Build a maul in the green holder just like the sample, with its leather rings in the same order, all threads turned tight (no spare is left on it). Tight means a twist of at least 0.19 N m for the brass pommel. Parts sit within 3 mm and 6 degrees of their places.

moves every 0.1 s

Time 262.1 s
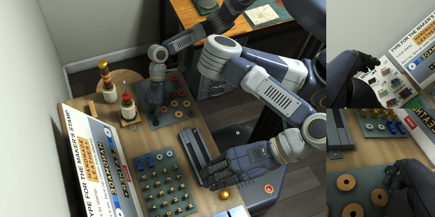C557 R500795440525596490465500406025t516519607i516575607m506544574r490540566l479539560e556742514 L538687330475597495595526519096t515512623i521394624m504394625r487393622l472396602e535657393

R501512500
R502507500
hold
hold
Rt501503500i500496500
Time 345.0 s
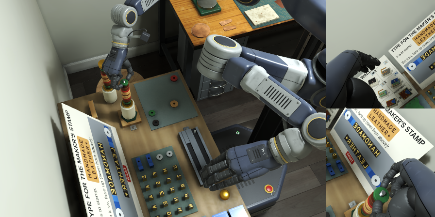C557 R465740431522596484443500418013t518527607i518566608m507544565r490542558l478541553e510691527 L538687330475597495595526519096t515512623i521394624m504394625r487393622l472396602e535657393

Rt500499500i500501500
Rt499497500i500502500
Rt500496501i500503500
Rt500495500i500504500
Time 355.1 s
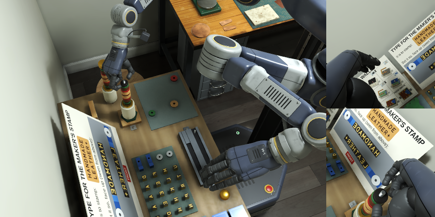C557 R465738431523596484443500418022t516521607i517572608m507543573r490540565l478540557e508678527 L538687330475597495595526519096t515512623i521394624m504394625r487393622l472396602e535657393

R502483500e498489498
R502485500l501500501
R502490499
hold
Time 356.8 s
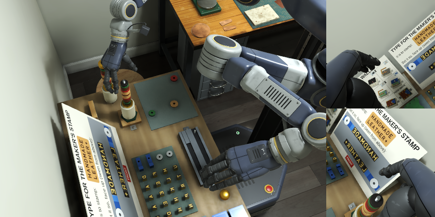C557 R465732431523596484443500418096t515488623i523601626m506606626r490540566l479540559e508674527 L538687330475597495595526519096t515512623i521394624m504394625r487393622l472396602e535657393

R508503494501499501500t500512502i500495500m500492500
R519509483501498502500i500491500m500488500
R530514473501497502500t500512501m500489500e491496487
R536518467501497503500t500510500m500489500e488491481
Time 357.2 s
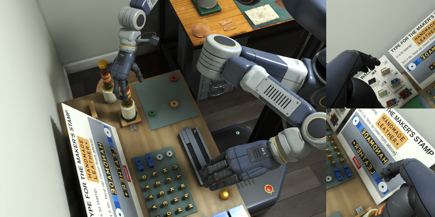C557 R474737423521597486446500416076t515501625i523592626m506594625r490540566l479540559e506673525 L538687330475597495595526519096t515512623i521394624m504394625r487393622l472396602e535657393

R539519465502497503500t500509500i501494499m500488500e486490477
R539519465502496503500t500509500i500491500m500488500e484492470
R539519466501496503500t500509500i500490500m500489500e484493465
R539520466501497503500t500508500i500490500m500495500e485501464
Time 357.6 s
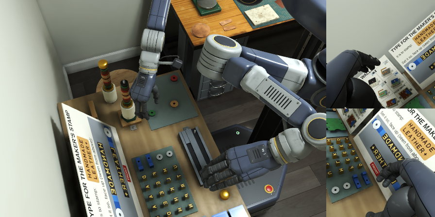C557 R491746408517598490451500413053t515512625i523582626m506580626r490540566l479540559e500669512 L538687330475597495595526519096t515512623i521394624m504394625r487393622l472396602e535657393

R539519466501497503500t500501500i500497500m500496500
R539519465501497503500t500502500i500496500
R539520466502497503500t500500499i500498499
R538519466502497504500t500506499i500495499m500497499r500500499e494526459
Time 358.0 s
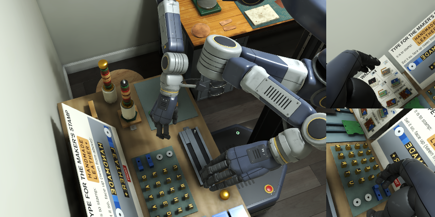C557 R508755393513599493455500411047t515515625i524577625m506577626r490540566l479540559e495678496 L538687330475597495595526519096t515512623i521394624m504394625r487393622l472396602e535657393

R538519466501496504500t500501500i500499500m500499500r500500501e498525456
R538519466501496503500t500501500i500501500e502525454
R538519466501497503500m500501500e506524452
R538519466501497504500e509522453
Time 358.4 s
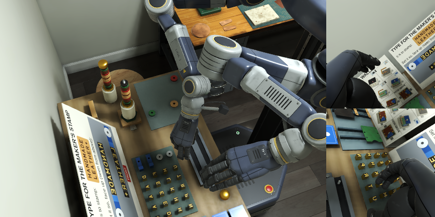C557 R524763378509600496460499408044t515517624i524577625m506576625r490540566l479540559e496688476 L538687330475597495595526519096t515512623i521394624m504394625r487393622l472396602e535657393

R539520466501496504500e514521451
R539520466501496503500e518518451
R538519467501497503500e521516454
R538519467501497503500e525515455
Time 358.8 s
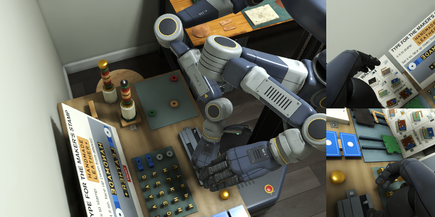C557 R541772364504600498465500406045t515517624i524577625m506577625r490540566l479540559e504696454 L538687330475597495595526519096t515512623i521394624m504394625r487393622l472396602e535657393

R538520467501496503500e529513456
R536522469501496503500e532512459
R528523476501497503500
R516524487
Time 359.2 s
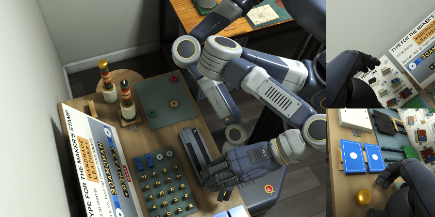C557 R554782351500600501470501405045t515517624i524577625m506577625r490540566l479540559e518702437 L539687329475597495595526519096t515512623i521394624m504394625r487393622l472396602e535657393

R506518496
R501508500
R500501501
hold
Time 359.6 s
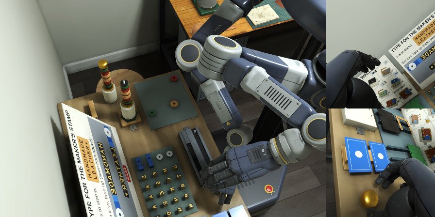C557 R555786351500600501470500405045t515517624i524577625m506577625r490540566l479540559e521705436 L538687330475597495595526519096t515512623i521394624m504394625r487393622l472396602e535657393

hold
hold
hold
R500499502
hold
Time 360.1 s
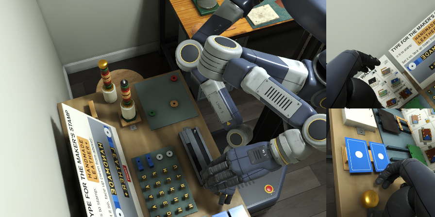C557 R555786351500600500470500405045t515517624i524577625m506577625r490540566l479540559e521705436 L538687329475597495595526519096t515512623i521394624m504394625r487393622l472396602e535657393

hold
hold
R502506500
R503513500
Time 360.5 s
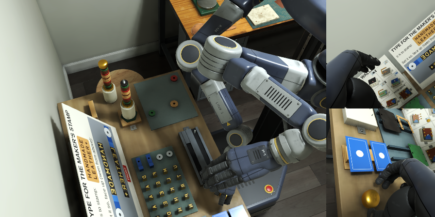C557 R556788351500600501470501405045t515517624i524577625m506577625r490540566l479540559e521706436 L538687329475597495595526519096t515512623i521394624m504394625r487393622l472396602e535657393

R502515501
R500513501e505505499
R501508501e503502499
Re501500500
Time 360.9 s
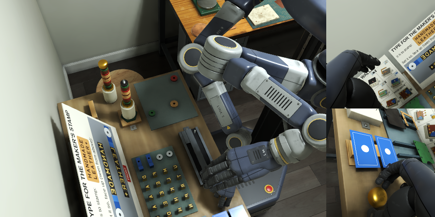C557 R556793351500600501470501405045t515517624i524577625m506577625r490540566l479540559e523708435 L538687329475597495595526519096t515512623i521394624m504394625r487393622l472396602e535657393

hold
R500499501t500504500i500496500m500496500
Rt500505500m500495500
Ri500496500
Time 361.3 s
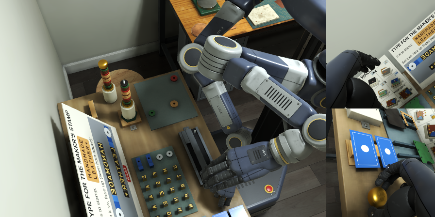C557 R556793351500600501470500405037t515520624i524573625m506573625r490540566l479540559e524708435 L538687329475597495595526519096t515512623i521394624m504394625r487393622l472396602e535657393

Rt500504500i500496500m500495500
Rt500504500i500496500m500495500
Rt500504500i500496500
Rt500499500i500496500
Ri500496500m500501500
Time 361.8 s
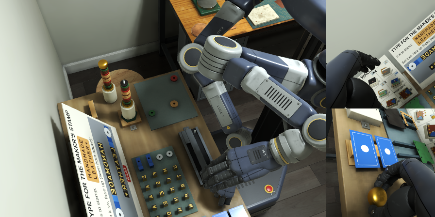C557 R556793351500600500470500405031t515522625i524568625m506569625r490540566l479540559e524708435 L538687329475597495595526519096t515512623i521394624m504394625r487393622l472396602e535657393

Rt500504499i500499500m500499499
Rt500511498i500499499m500496499r500500498l500500499
Rr500500497l500500497
Rt500508498i499498499
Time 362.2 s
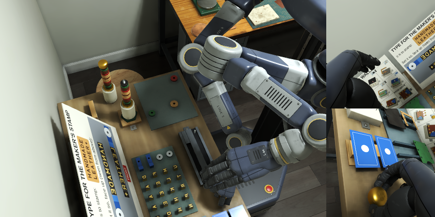C557 R556793351500600500470500405029t515524624i524569625m506569625r491540564l479540557e524708435 L538687329475597495595526519096t515512623i521394624m504394625r487393622l472396602e535657393

Rt500508499i499496500m500495499r500500497
Rt501509498i499495499m500494498r500500497l501501498
Rl501501498
R500498501t501510498r500500497l500501498
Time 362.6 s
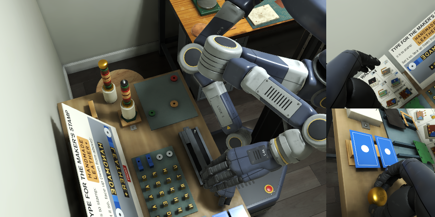C557 R556793351500600500470500405028t516524624i523568625m506568625r491540561l479541555e524708435 L538687329475597495595526519096t515512623i521394624m504394625r487393622l472396602e535657393

R500493502t500511498l500500498
R498487503r499500497l500500498
R490481510499498500500l500500498
R482478518500495500500t500511497m500494498r500501498e474485519
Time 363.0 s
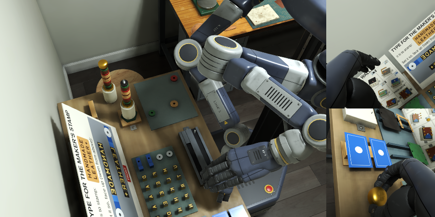C557 R552787353500600500472500404028t516525624i523568625m506568625r490540558l479541552e520706438 L539687329475597495595526519096t515512623i521394624m504394625r487393622l472396602e535657393

R473476525500494500500t500513497i500495499l500501499e468479526
R468474529500493499500t501514497i499494499m500493498r500501499l500501499e466475533
R466473531500492499500r499501499
R467472531500492500500
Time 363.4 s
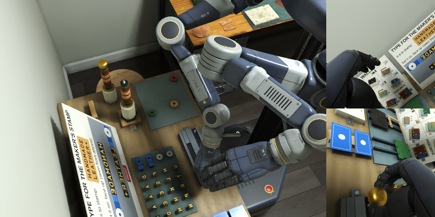C557 R538776365500600499483499402028t516525624i523568625m506568625r490542557l478542551e505696451 L538687330475597495595526519096t515512623i521394624m504394625r487393622l472396602e535657393

R467473531501493500500t500513497m500492497r500501499e477466535
R466473531501492500500e481460533
R466473531500492500500e485458534
R466473531500493500500e489455532
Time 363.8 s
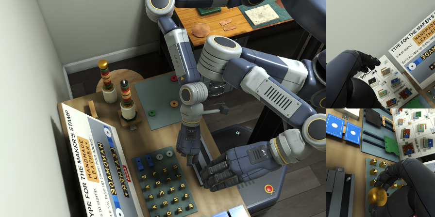C557 R523764378500600499494499400028t516525624i523568625m506568625r490542556l478542551e496681467 L538687330475597495595526519096t515512623i521394624m504394625r487393622l472396602e535657393

R466472530500493500500
R466472530500492500500
R467473530501492500500e500479538
R467473530501492500500e500503548
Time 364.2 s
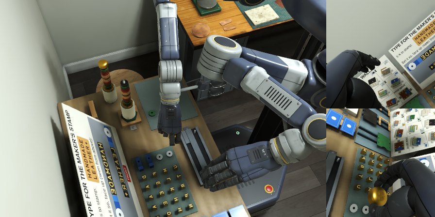C557 R507753391499600500505500400028t516525624i523568625m506568625r490542556l478542551e495664482 L538687330475597495595526519096t515512623i521394624m504394625r487393622l472396602e535657393

R467473530500492499500e502515548
R466473531500492499500e505515543
R467473531500492500500e507513536
R467472529500492500500e507509529
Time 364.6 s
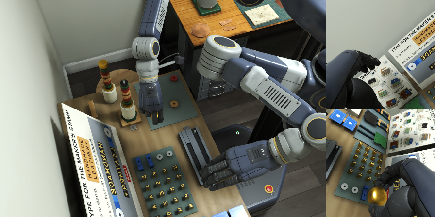C557 R492741404500600499517500401028t516525624i523568625m506568625r490542556l478542551e497670502 L538687330475597495595526519096t515512623i521394624m504394625r487393622l472396602e535658393

R467473529500492500500e506508522
R467473529501492500500e505505516
R467475530501492500500e503500508
R467476530501493500500e502499505
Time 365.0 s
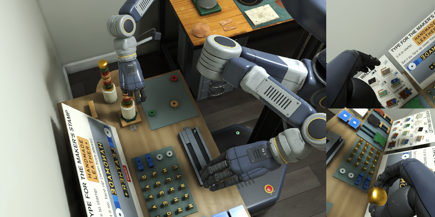C557 R476730417500600500528500404028t516525624i523568625m506568625r490542556l478542551e499671510 L538687330475597495595526519096t515512623i521394624m504394625r487393622l472396602e535657393

R468482528500495500500e501501503
R472490525e499501499
R478498520e500503500
R485501514e499503498
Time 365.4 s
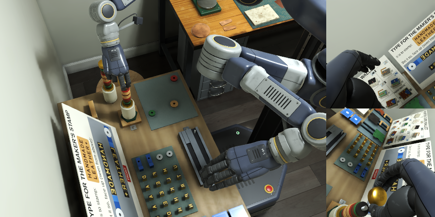C557 R464727427500600499531499405028t516525624i523568625m506568625r490542556l478542551e500672512 L538687330475597495595526519096t515512623i521394624m504394625r487393622l472396602e535657393

R493502507
hold
R501498500
hold
hold
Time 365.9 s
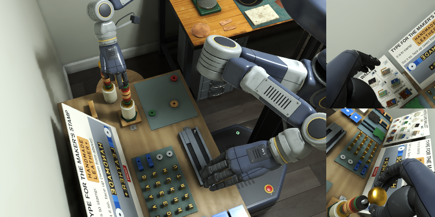C557 R463727428500600500531500405028t516525624i523568625m506568625r490542556l478542551e500672512 L538687330475597495595526519096t515512623i521394624m504394625r487393622l472396602e535657393

hold
R502499499
hold
R502499499
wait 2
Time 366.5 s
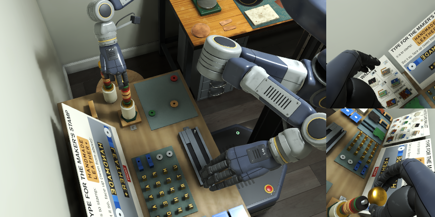C557 R463727428500600500531500405028t516525624i523568625m506568625r490542556l478542551e500672512 L538687330475597495595526519096t515512623i521394624m504394625r487393622l472396602e535658393

hold
R503500504
R505501508
R506501508
R505501507
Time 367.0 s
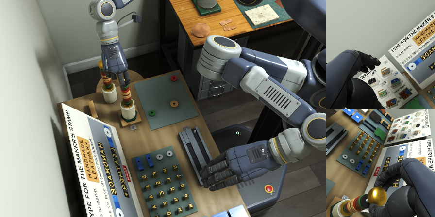C557 R464728430500600500531500405028t516525624i523568625m506568625r490542556l478542551e501673514 L538687330475597495595526519096t515512623i521394624m504394625r487393622l472396602e535658393

R503502504
R502504501
R501504499
R501503499
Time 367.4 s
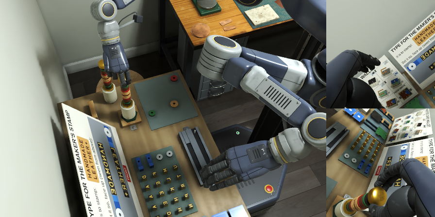C557 R465730431500600500531500405028t516525624i523568625m506568625r490542556l478542551e501674515 L538687330475597495595526519096t515512623i521394624m504394625r487393622l472396602e535658393

hold
R502500500
hold
hold
hold
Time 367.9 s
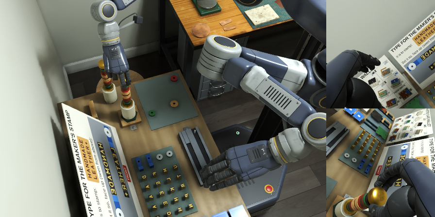C557 R465731431500600500531500405028t516525624i523568625m506568625r490542556l478542551e501674515 L538687330475597495595526519096t515512623i521394624m504394625r487393622l472396602e535658393

Re499507497
Re499519497
Re500524497
Re500522496
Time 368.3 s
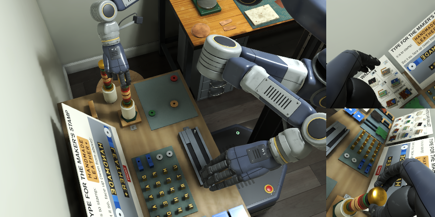C557 R465731431500600500531500405028t516525624i523568625m506568625r490542556l478542551e501681515 L538687330475597495595526519096t515512623i521394624m504394625r487393622l472396602e535657393

Re500519495
R502500500
R502500500501509500500
R501500500501525501500
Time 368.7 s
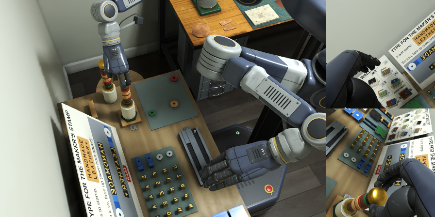C557 R465731431500600500526500403028t515525624i523568625m506568625r490542556l478542551e502686516 L538687330475597495595526519096t515512623i521394624m504394625r487393622l472396602e535657393

R501499500500536501500
R502499500500540500500
R501499500500541500500
R501499499499540500500e504474510
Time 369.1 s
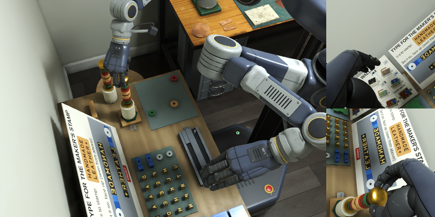C557 R465731431500600501469501405028t515525624i523568625m506568625r490542556l478542551e507682525 L538687330475597495595526519096t515512623i521394624m504394625r487393622l472396602e535657393

R502499499499538500500e499468503
R502499500500537500500
R502500500500537500500
R501499500500538500500e489489482
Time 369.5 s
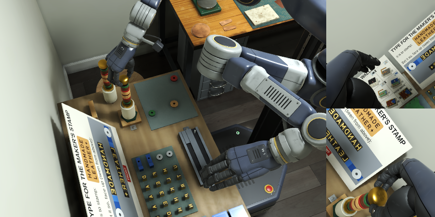C557 R465731431500600500423500436028t515525624i523568625m506568625r490542556l478542551e506671524 L538687330475597495595526519096t515512623i521394624m504394625r487393622l472396602e535657393

R501499500500541500500
R501499500500547500500e481496462
R501499499500553500500e479497453
R500499499500555500500
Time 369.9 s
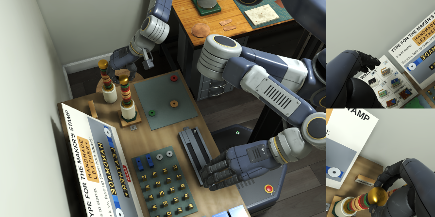C557 R465731431500600499400500499028t515525624i523568625m506568625r490542556l478542551e499669510 L538687330475597495595526519096t515512623i521394624m504394625r487393622l472396602e535657393

R501499500501555500500e484507445
R502499500501555499500e489505447
R502500500501552499500e494494450
R503499500501545499500e498485456
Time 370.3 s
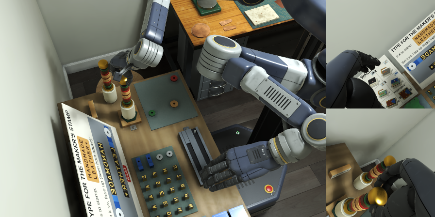C557 R464731431500600500430500572028t515525624i523568625m506568625r490542556l478542551e495670488 L538687330475597495595526519096t515512623i521394624m504394625r487393622l472396602e535657393

R502499501500535500500e501483469
R501499501500519500500
hold
hold
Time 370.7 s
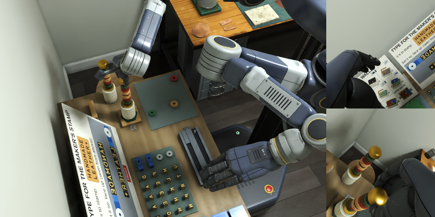C557 R465731431500600500457500590028t515525624i523568625m506568625r490542556l478542551e495666480 L538687330475597495595526519096t515512623i521394624m504394625r487393622l472396602e535657393

R502499501
Rt501508498i500496499m500495498r500501500
Rt500502500i500499500m500499500r500501500
Rt500499500i500501500m500501500r500499500
Rt500498500i500503500m500502500r500499500
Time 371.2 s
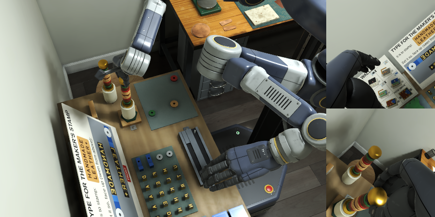C557 R465731431500600500457500590031t515523625i524569625m506569625r490542556l478542551e495666480 L538687330475597495595526519096t515512623i521394624m504394625r487393622l472396602e535657393

Rt500497500i500504500m500504500
Rt500495500i500506500m500505500r500500501l500500501
R501500500t500495500i500505500m500505500r500500503l500498504
Rm500504500r500499504l500499503
